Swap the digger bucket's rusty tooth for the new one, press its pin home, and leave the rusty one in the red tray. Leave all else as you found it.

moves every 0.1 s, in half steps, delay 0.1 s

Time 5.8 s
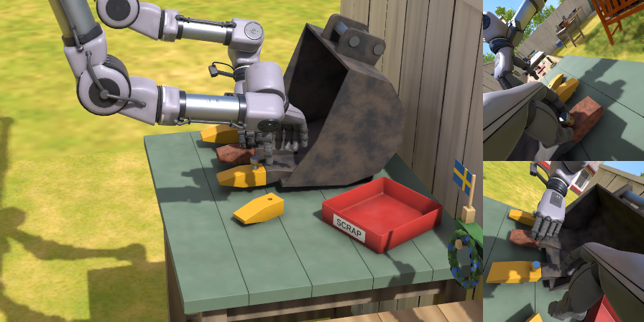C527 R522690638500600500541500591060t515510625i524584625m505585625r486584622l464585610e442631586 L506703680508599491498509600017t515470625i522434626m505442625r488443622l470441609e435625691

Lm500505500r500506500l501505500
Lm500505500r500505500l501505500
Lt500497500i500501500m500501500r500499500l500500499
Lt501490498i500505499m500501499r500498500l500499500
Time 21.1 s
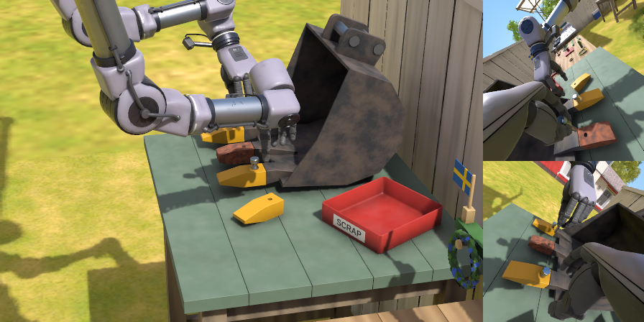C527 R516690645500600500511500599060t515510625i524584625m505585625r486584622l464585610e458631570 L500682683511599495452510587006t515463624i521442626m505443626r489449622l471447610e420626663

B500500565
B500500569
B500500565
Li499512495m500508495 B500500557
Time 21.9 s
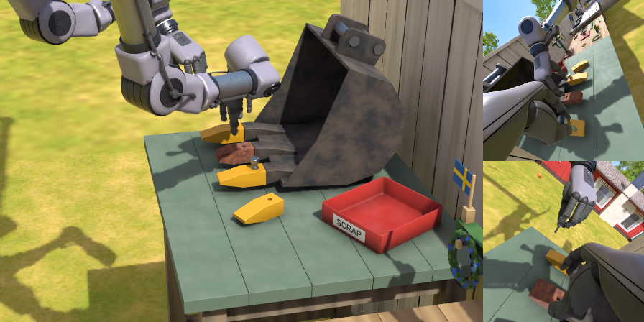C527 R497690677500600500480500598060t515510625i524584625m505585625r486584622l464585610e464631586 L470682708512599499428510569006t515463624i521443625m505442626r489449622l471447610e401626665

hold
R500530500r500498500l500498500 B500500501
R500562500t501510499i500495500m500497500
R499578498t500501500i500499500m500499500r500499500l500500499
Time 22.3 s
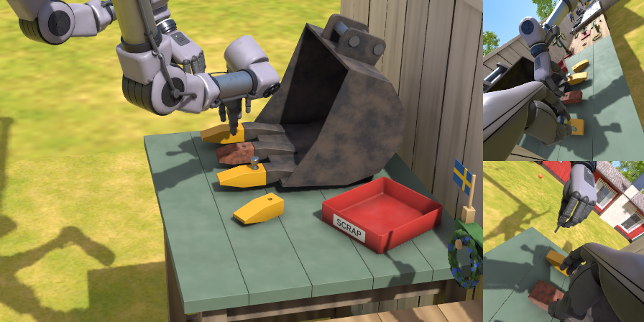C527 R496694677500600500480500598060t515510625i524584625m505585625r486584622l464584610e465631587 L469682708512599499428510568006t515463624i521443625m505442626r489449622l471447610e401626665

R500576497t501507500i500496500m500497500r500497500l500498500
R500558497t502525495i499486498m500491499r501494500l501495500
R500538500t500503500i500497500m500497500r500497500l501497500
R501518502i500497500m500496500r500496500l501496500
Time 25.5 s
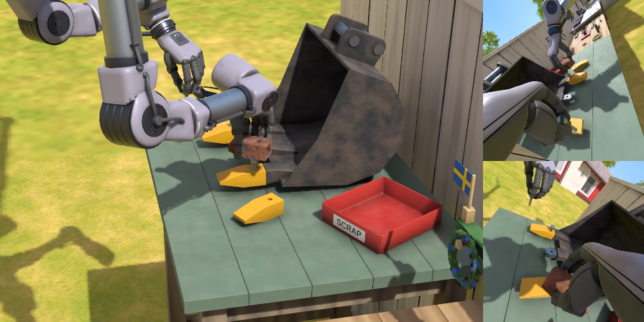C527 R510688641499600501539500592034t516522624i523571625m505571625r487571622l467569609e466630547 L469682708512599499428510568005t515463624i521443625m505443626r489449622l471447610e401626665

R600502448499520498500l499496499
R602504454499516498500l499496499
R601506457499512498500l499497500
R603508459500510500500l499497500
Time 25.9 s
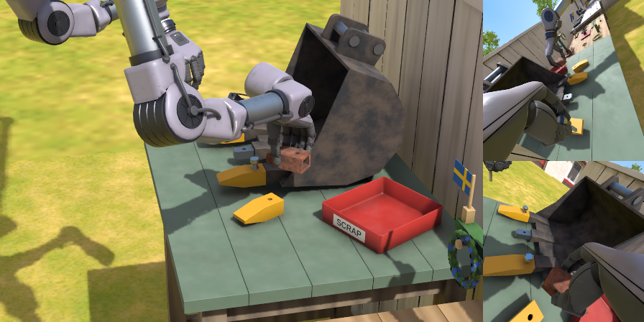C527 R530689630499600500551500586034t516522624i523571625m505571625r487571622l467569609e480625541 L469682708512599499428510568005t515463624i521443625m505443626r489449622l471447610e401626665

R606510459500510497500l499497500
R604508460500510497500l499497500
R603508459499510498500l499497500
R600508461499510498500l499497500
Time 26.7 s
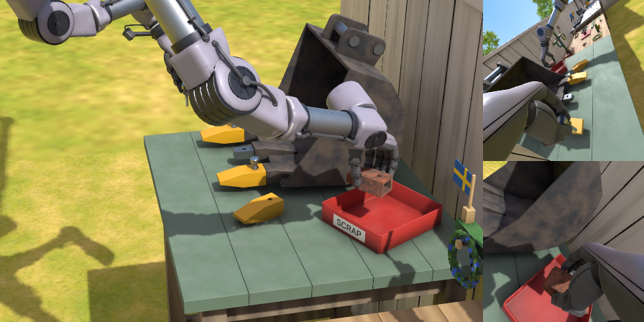C527 R569694615499600500561500579034t516522624i523571625m505571625r487571622l467569609e498618547 L469682708512599499428510568006t516464624i521443625m505443625r489449622l471447610e401626665

R512500496l498496499
Rl498496500
Rl498497500
Rl498497500
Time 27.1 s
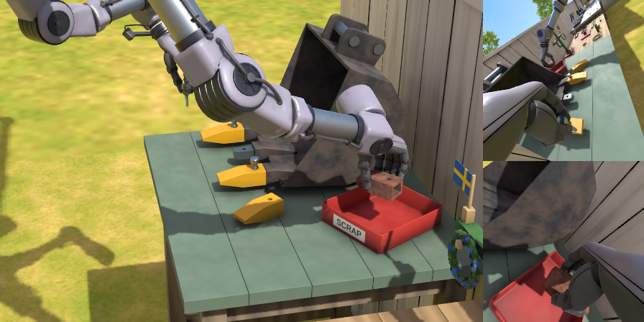C527 R571694614500600500562499579034t516522624i523571625m505571625r487571622l467569609e499618548 L469682708512599499428510568006t516464624i521443625m505443625r489449622l471447610e401626665

R500500500l498496500
R500518500l498496500
R500540500l498496500 Lt501484494
R501556502498502501500l498496499
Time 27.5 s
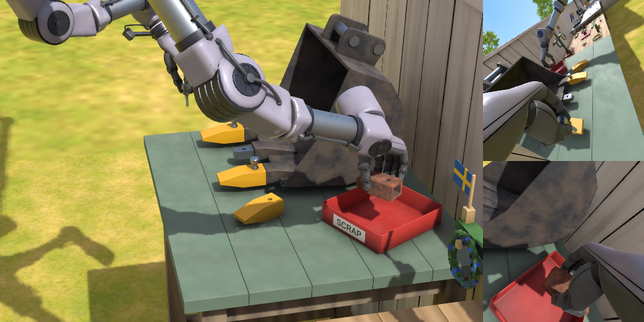C527 R571697614500600500562499579034t516522624i523571625m505571625r487571622l467569609e498619551 L469682708512599499428510568006t516464624i521443625m505443625r489449622l471447610e401626665

R501564502l498496499
R503552500m500482493l498496500
R502534499l498497500
R502522499l498497500
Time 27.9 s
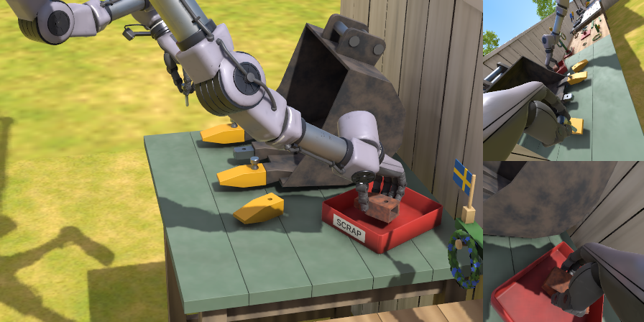C527 R570709614499600500562500578034t516522624i523571625m505571625r487571622l467569609e499620561 L469682708512599499428510568006t515464624i521443625m505443625r489449622l471447610e401626665

R502520499t504544480i498476492m500486495r501493498l498497500
R503514500t501516497i499492499m500495499r500498500l499499500
R503506500t500499500i500501500m500501500r500501500l500501500
hold
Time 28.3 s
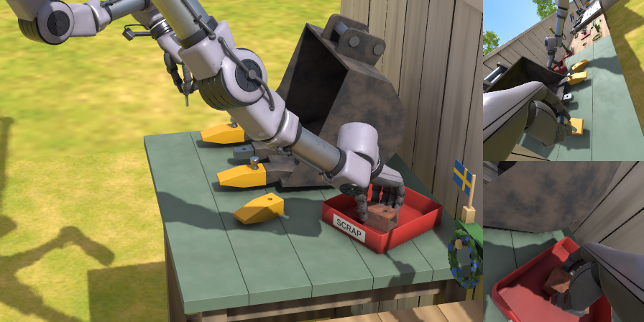C527 R571713614500600500562500578036t516521624i523572625m505571626r487571622l467570609e500620564 L469682708512599499428510568006t515464624i521443625m505443625r489449622l471447610e401625665

Ri500501500m500501500r500501500l500501500
Rt500500499m500501500r500501500l500501500
Rt500498500i500502500m500503500r500503500l499503500
Rt500494500i501507500m500507500r499506500l499506500
Rt499491500i501512500m500509500r499509500l498509500
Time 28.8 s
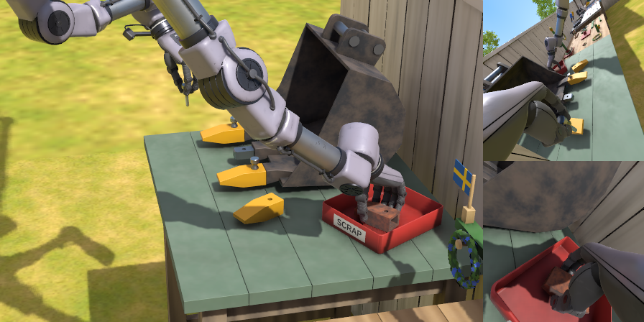C527 R571713614500600500562500578041t516518624i523575625m505575626r487574622l467572609e500620564 L469682708512599499428510568006t515464624i521443625m505443625r489449622l471447610e401626665

Rt499493500i501510500r499508500l498508500
Rt499497500i500504500
R500490500t500499500i500501500l499503500
R501466502i500499500
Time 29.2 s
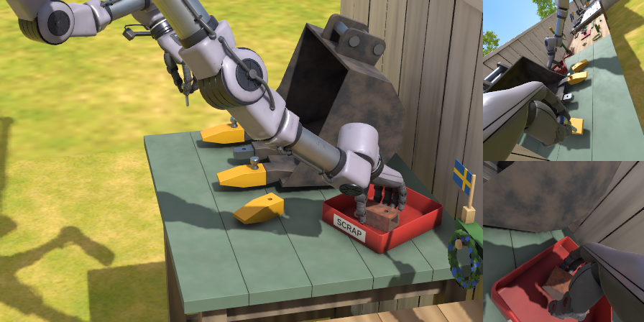C527 R571713614500600500562500578058t515511624i524585625m505583626r486582622l465581609e499620564 L469682708512599499428510568006t515464624i521443625m505443625r489449622l471447610e401626665

R497440500500496500500i500499500m500500499
R484422500500488500500i500498500
R464428500500478500500t500498500i500499500m500502500r500502500l500502500 Lt503484495m500511494
R444458504501466502500m500502500
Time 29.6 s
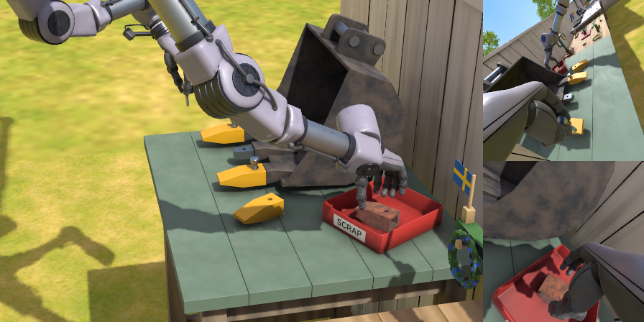C527 R570702614501600499559500580058t515511624i524584625m505583625r486583622l464583609e498619553 L469682708512599499428510568006t515464624i521443625m505443625r489449622l471447610e401626665

R428486506501456502500t500499500i500501500
R423498506501450502500
R421500504501450502500
R424500504500450503500
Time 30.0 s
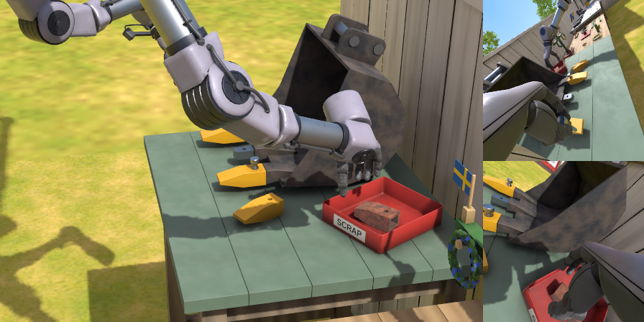C527 R554696615501600500529500596060t515509624i524584625m505585625r486585622l464585609e492620543 L469682708512599499428510568006t515464624i521443625m505443625r489449622l471447610e401626665

R423500506500450503500
R424498507501450502500
R423500506501450502500
R423500506501450502500
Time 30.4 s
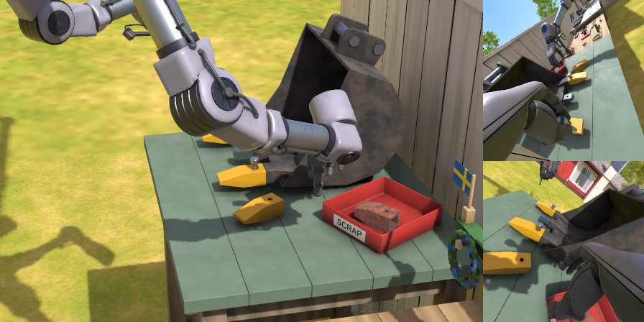C527 R538696616501600500493500600060t515509624i524584625m505585625r486585622l464585609e488622541 L469682708512599499428510568006t515464624i521443625m505443625r489449622l471447610e401626665

R424500504500452500500
R423498506498452501500
R425498506500452503500
R428498506500452503500
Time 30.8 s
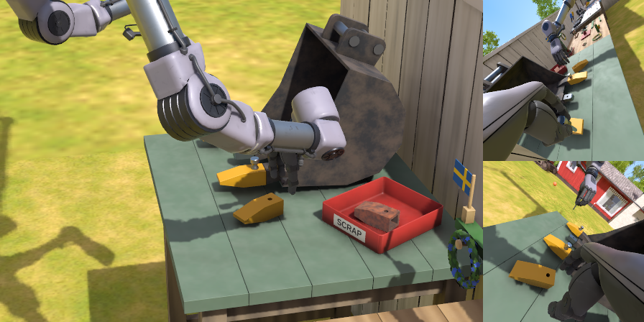C527 R522695617501600500459501591060t515509624i524584625m505585625r486585622l464585609e483624542 L469682708512599499428510568006t515464624i521443625m505443625r489449622l471447610e401626665

R438500503501460502500
R467500503501480502500
hold
hold
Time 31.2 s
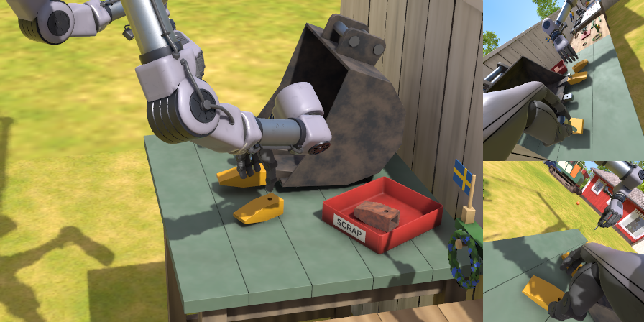C527 R511695618500600500440500580060t515509624i524584625m505585625r486585622l464585609e480625543 L469682708512599499428510568006t515464624i521443625m505443625r489449622l471447610e401626665

Lt501483495i499510497
R499512498t500502500i500498500m500498500r500498500l500498500
R499538498500498500500t500507500i500497500
R500562500t500501500i500499500m500499500r500499500l500499500
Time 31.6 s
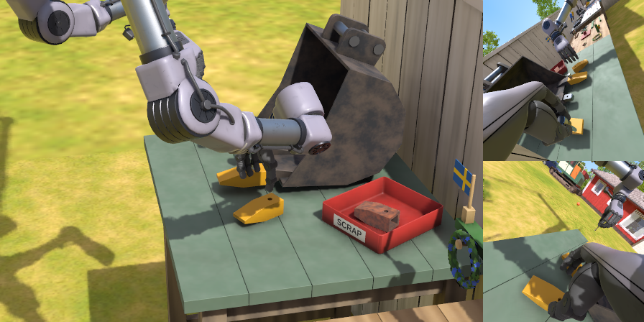C527 R511697618500600500440500580059t515510624i524584625m505584625r486584622l464583609e480626545 L469682708512599499428510568006t514464625i521443626m505443625r489449622l471447610e401626665

R498574501i500499500m500499500r500499500
R498568501t500501500i500498500m500497500r500497500l501498500
R500552500t500505500i500495500m500495500r500495500l501495500
R500530500t500505500m500495500r500495500
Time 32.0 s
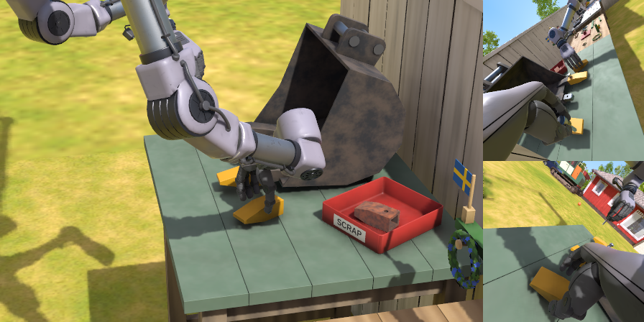C527 R511711618499600500439499579054t515512624i524581625m505582625r486581622l465582609e480628553 L469682708512599499428510568006t514464625i521443626m505443625r489449622l471447610e401626665

Rt500504500i500495500m500495500r500495500l501496500
R500502500t500504500i500495500m500495500r500495500l501495500
Ri500495500m500495500r500495500
Rt500504500i500495500m500495500r500495500l501495500
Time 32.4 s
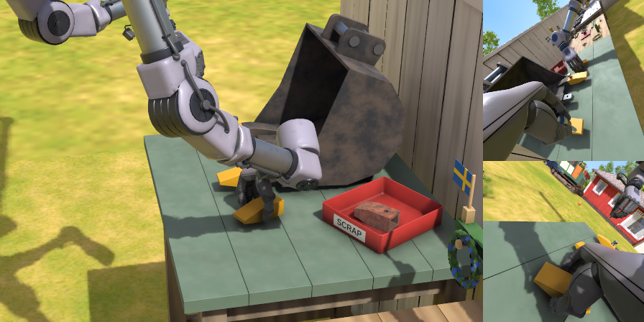C527 R511714618500600500439500579042t515518624i523575625m505575625r487575622l466576609e480628553 L469682708512599499428510568006t514464625i521443626m505443625r489449622l471447610e401626665

Rt500504500i500495500m500495500r500494500l501495500
Rt500499500i500499500m500500501r501494500l501495500
R502500499t501518496i499491498m500496499r500497499l501496500
Rt504540485i498480494m500491496r500494498
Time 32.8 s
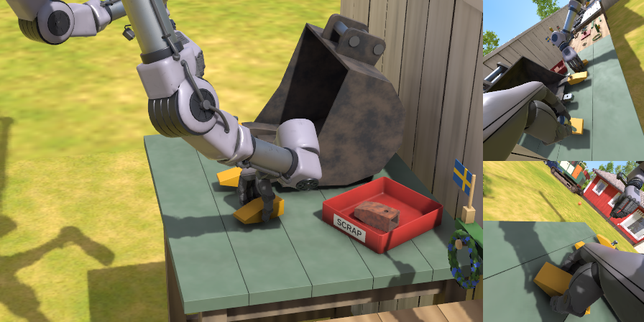C527 R511714618500600500439500579038t515519624i523571625m505572626r487570622l467570609e480628553 L469682708512599499428510568006t514464625i521443626m505443625r489449622l471447610e401626665

Rt507556470i498470488m500484493r501491497l500497500 Lt503483494m500512493
Rm500485494r501492498l500497500
R500488500t507555470i497468487m500483494l500496499
R498458501i497467487l500496499
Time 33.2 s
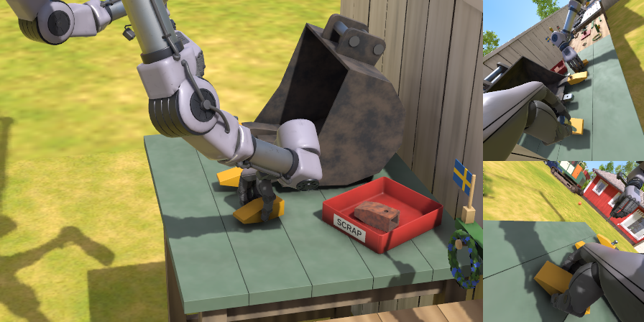C527 R511714618500600500439500579034t516522624i523571625m505571625r487570622l467569609e480628553 L469682708512599499428510568006t515464625i521443626m505443625r489449622l471447610e401626665

R496428508l500496499
R487410518500504500500l500497500
R468410536500510500500
R442436559500516500500
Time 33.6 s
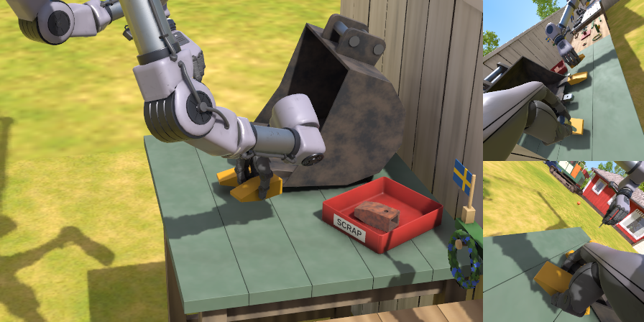C527 R508697621500600500442501581034t516522624i523571625m505571625r487570622l467569609e477627546 L469682708512599499428510568006t515464625i521443626m505443625r489449622l471447610e401626665

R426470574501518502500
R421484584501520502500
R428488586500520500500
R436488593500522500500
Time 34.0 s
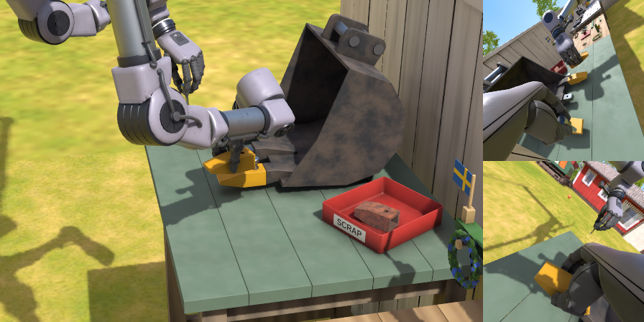C527 R492693638500600499454501589034t516522624i523571625m505571625r487570622l467569609e464632554 L469682708512599499428510568006t515464625i521443626m505443625r489449622l471447610e401626665

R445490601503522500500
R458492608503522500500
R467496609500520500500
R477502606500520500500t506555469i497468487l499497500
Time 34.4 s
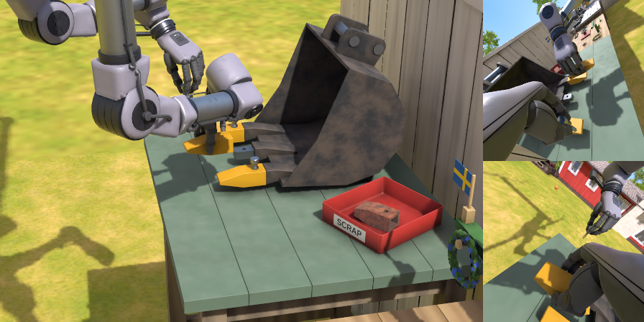C527 R482693660500600499469500595034t516522624i523571625m505571625r487570622l467569609e453634571 L469682708512599499428510568006t515464625i521443626m505443625r489449622l471447610e401626665

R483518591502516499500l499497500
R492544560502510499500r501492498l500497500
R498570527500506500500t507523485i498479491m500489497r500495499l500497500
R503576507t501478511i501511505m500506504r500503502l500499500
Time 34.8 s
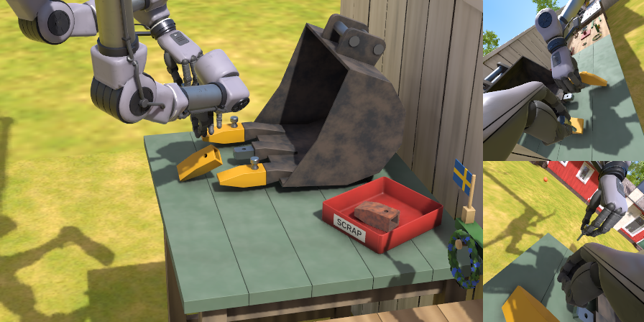C527 R480701674500600500477500597000t514554613i521555621m505559621r488562620l468565609e452633584 L469682708512599499428510568006t515464625i521443626m505443625r489449622l471447610e401626665

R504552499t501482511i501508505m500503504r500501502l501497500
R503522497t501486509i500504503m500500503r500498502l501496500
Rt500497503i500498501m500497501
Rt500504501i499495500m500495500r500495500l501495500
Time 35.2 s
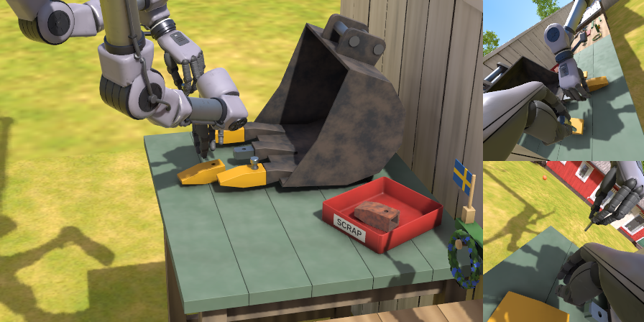C527 R481707674500600500477500597007t515538624i522560625m505560625r488561622l469561609e455632585 L469682708512599499428510568006t515464625i521443626m505443625r489449622l471447610e401626665

Rt500505500i499495500m500495500r501494500l501496500
R500500500t500504500i499494500m500495500r501494500l501495500
R500494500t500493500i500503500m500503500r500503500l499503500
R500484500t500488500i501508500m500508500r499508499l498507500
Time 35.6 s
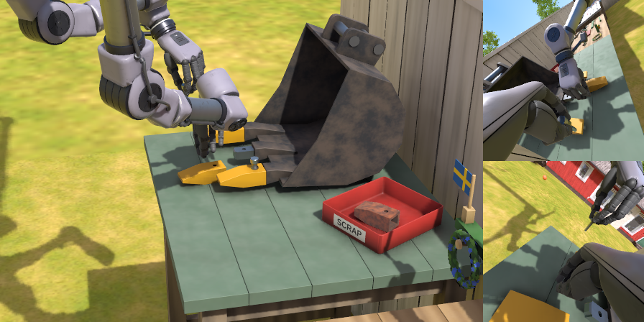C527 R481707674500600500477500597000t515541624i521555626m505555625r489555622l470557609e455632585 L469682708512599499428510568006t515464625i521443626m505443625r489449622l471447610e401626665

R500476497t500485500i501512500m500512500r499510499l498510500
R499474493500498500500t500486500i501512500m500512500r499511500l498509500
R500480487500496500500t500488500i501511500m500511500r499512500l498511500
R498488481500494500500t500488500i501511500m500511500r499513500l497512500
